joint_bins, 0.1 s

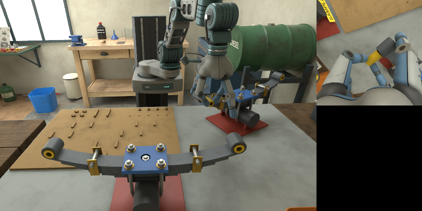R joints -43 29 32 68 -1 80 -103, 629 220 190, 0 0 -100, -46 89 0, 15, tips 0 -18 154, 98 0 156, 0 16 154, -98 0 156. Torso joints 592. Base. Camera 1216 36 487, -89 1 -46, 2 100 -2

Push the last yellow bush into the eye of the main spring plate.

127 129 126 131 128 127 127 0 128 128 128 128 128 128 128 128 128 128 128 128 128 128 128 128
